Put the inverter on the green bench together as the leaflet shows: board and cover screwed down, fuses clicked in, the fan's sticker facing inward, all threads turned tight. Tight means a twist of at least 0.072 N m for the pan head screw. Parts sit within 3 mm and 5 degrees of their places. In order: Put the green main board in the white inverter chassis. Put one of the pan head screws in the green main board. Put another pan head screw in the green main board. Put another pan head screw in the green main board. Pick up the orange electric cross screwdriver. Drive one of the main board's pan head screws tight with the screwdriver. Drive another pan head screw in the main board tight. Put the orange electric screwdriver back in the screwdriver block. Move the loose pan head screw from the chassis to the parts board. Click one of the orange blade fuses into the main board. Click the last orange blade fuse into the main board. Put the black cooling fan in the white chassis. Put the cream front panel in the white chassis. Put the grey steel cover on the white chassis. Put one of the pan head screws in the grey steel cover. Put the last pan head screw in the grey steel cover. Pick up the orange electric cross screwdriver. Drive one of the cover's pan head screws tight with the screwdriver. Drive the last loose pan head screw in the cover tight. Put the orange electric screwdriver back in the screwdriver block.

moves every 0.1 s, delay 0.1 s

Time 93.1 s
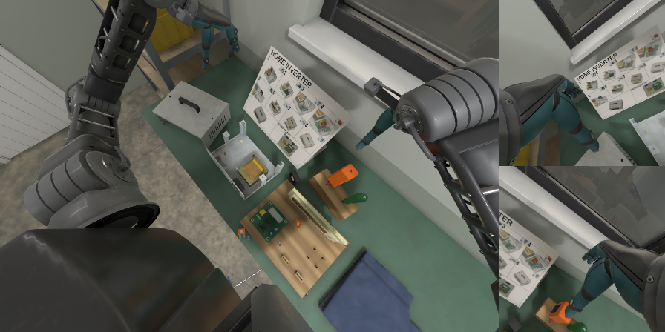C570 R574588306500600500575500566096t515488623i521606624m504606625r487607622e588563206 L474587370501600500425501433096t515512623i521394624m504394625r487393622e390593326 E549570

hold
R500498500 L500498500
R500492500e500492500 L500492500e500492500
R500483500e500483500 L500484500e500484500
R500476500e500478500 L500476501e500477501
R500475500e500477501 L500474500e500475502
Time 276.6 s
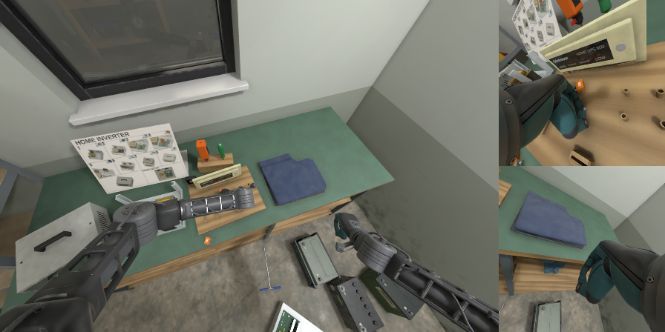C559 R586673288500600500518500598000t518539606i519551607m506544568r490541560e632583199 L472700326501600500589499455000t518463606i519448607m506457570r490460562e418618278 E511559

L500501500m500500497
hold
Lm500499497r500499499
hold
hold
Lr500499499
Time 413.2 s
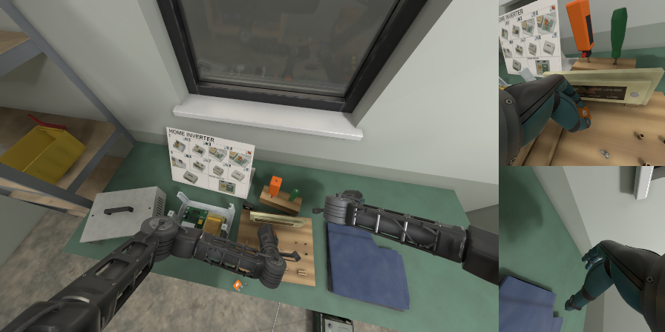C558 R605663300560575471543500590091t517493624i522604625m505594626r490540566e620573241 L525692282531594514539500408014t515473624i515434625m507456564r490457556e433631269 E511559

hold
hold
hold
R497499499500502503500t500509501i500487501m500490500 L500492499502501497500
R495499499501504507500t500511501i500484501m500488500 L500483499506502495500e493495506
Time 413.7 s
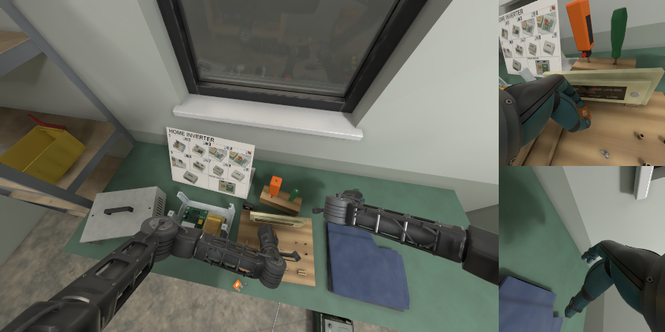C558 R605663300560575471543500590096t515488623i524606624m506606625r490540566e620573241 L525692282531594514539500408014t515473624i515434625m507456564r490457556e433631269 E511559

R492498498501507511500t500515501i500486501m500488500 L502476500509503492500e493493508
R490497497501509514500t500512500i500488500m500488500 L507474501511504490500
R489497497502509515500t500512500i500488500m500488500 L515476502512505489500
R489498496502509515500t500513500i500489500m500488500 L522480503513505489500
R490498496501510515500t500512500i500488500m500488500 L527482505513505489500
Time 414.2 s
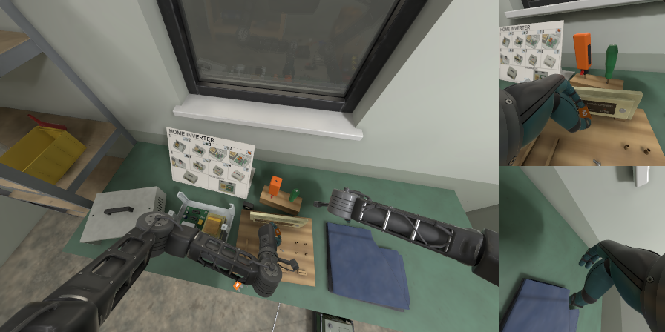C558 R599662299540586467553508584063t515507624i524583625m506587625r490540566e623573237 L529680283546585526534510407014t515473624i515434625m507455564r490457556e430629272 E511559

R489497497501510515500t500510500i500488500m500488500 L529483505513505489500
R489498497502509515500t500509500i500494500m500488500 L529483506513505489500e512505494
R489498496502509515500t500509500i500495500m500495500 L528483505512505489500e511506493
R489499495501509515500t500503500i500497500m500495500 L528483505512505489500t500492498e510507491
R489498496501509515500t500504500 L528484505512505490500m500500499e512506491
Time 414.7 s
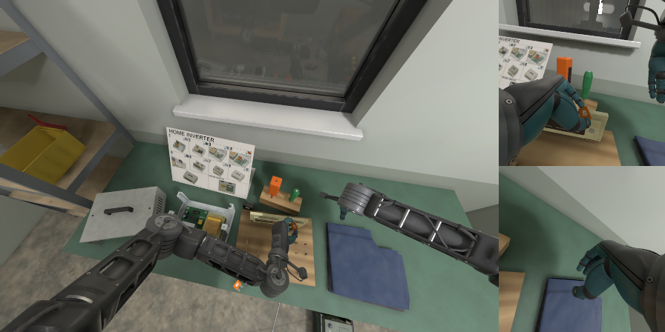C558 R592661296509593465563522574031t515523625i524569626m506570625r490540566e627574231 L545670286564566539529526408014t515473624i515434625m507455564r490457556e437630271 E511559

R490498496501509515500t500503499i500497499 L523487504511504491500e511503494
R490499496501509515500t501510498i499495499m500495499r500500498 L517490503508503493500e508503495
R489499496502510515500t500501500i500501500m500499500r499500500 L509495502504502496500e503503496
R489499496502510515500i500502500
R489499495501509514500r500500501
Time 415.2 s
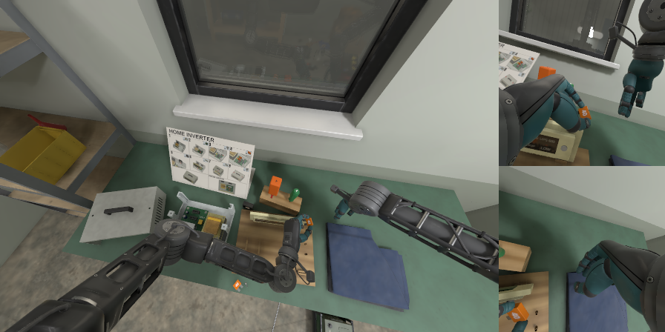C558 R585661295477592469567538564018t516531623i523564625m506565625r490540565e630574224 L556664289575550544527537411014t515473624i515434625m507456563r490457556e441632267 E511559

R489499496501509514500i500501500 Lm500500501
R489500495502509515500
R489500495502509515500
R489500495501509515500
R489500496501509515500
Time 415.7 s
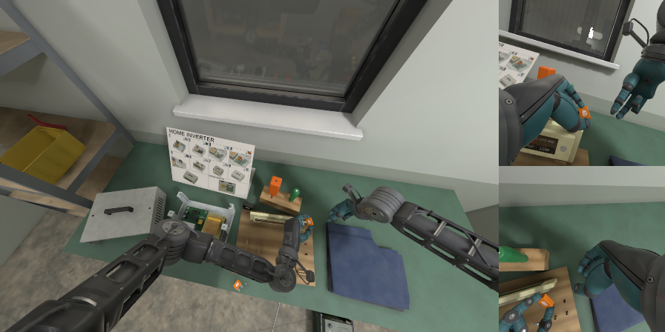C558 R579660293451584477565552555024t515528624i524567625m506566625r490540566e633576216 L556664289575550544527537411014t515473624i515434625m507456564r490457556e441632267 E511559

R489500495502509515500
R488501494502509515500
R488501495501510515500
R489500496501509515500
R491500496501508512500
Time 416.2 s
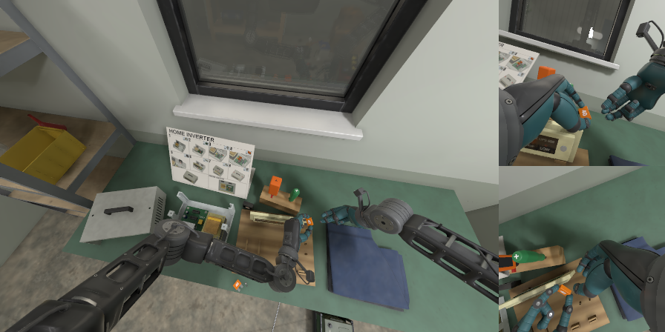C559 R571660290425566491556570546024t515527624i523567625m506566625r490540566e634577209 L556664289575550544527537411014t515473624i515434625m507456564r490457556e441632267 E511559

R493500497501506509500
R496500498501503505500
hold
hold
hold
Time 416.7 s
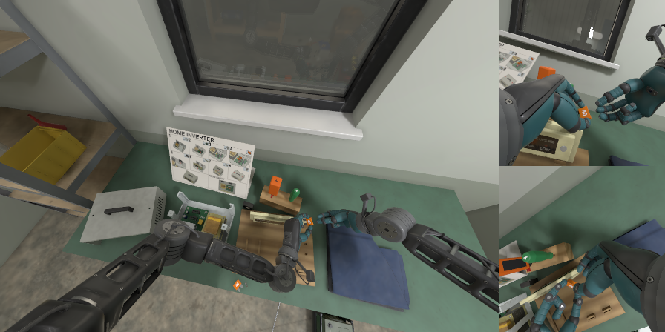C558 R568659289416555499549576542024t515527624i523567625m506566625r490540566e635578205 L556664289575550544527537411014t515473624i515434625m507456564r490457556e441632267 E511559

hold
R494504499499499501500e499498507
R488508499499498502500
R486508500499498502500 Lt502493499
R489507499
R491505499500499501500
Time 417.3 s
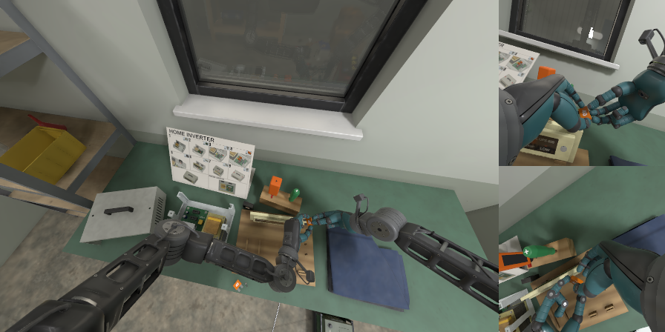C558 R563662289415553496546578542024t515527624i523567625m506566625r490540566e634578208 L556664289575550544527537411014t516474624i515434625m507456564r490457556e441632267 E511559

R492505499
R495503500500500500500
R498501500
Lt500492498
hold
